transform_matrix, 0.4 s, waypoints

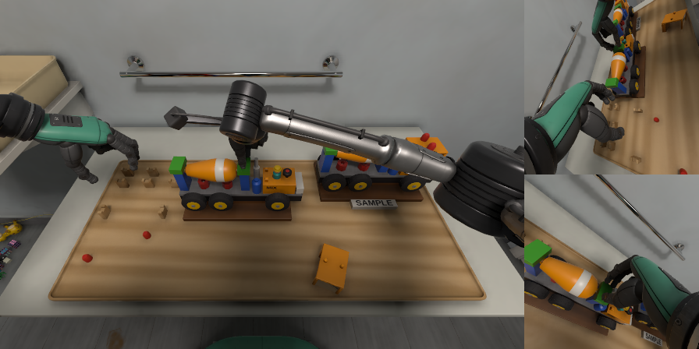R 505 43 913, 1 2 -100, 100 -1 1, 17, tips 15 28 126, 24 61 126, 6 59 125, -10 40 66, -21 39 60. L 442 300 939, 0 1 -100, -54 84 0, 59, tips 15 -10 124, 23 -83 125, 6 -83 125, -10 -40 66, -21 -40 59. Base. Head 0 43. Camera 134 0 1293, 64 0 -77, 0 -100 0
right matrix: 0.008 1.000 0.012 0.505 1.000 -0.008 0.016 0.043 0.016 0.012 -1.000 0.913; gripper: 0.017; thumb: 0.015 0.028 0.126; index: 0.024 0.061 0.126; middle: 0.006 0.059 0.125; ring: -0.010 0.040 0.066; little: -0.021 0.039 0.060
left matrix: -0.842 -0.539 0.003 0.442 -0.539 0.842 0.006 0.300 -0.005 0.003 -1.000 0.939; gripper: 0.059; thumb: 0.015 -0.010 0.124; index: 0.023 -0.083 0.125; middle: 0.006 -0.083 0.125; ring: -0.010 -0.040 0.066; little: -0.021 -0.040 0.059
base: 0.000 0.000 0.000
head: 0.001 0.751

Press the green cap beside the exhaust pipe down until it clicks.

right matrix: 0.008 1.000 0.010 0.505 1.000 -0.008 0.013 0.043 0.013 0.010 -1.000 0.913; gripper: 0.011; thumb: 0.015 0.032 0.125; index: 0.023 0.059 0.125; middle: 0.006 0.059 0.126
left matrix: -0.842 -0.540 0.001 0.443 -0.539 0.842 0.005 0.300 -0.004 0.004 -1.000 0.938; gripper: 0.058; thumb: 0.015 -0.010 0.125; index: 0.024 -0.083 0.126; ring: -0.010 -0.040 0.065; little: -0.021 -0.039 0.059
head: 0.002 0.751
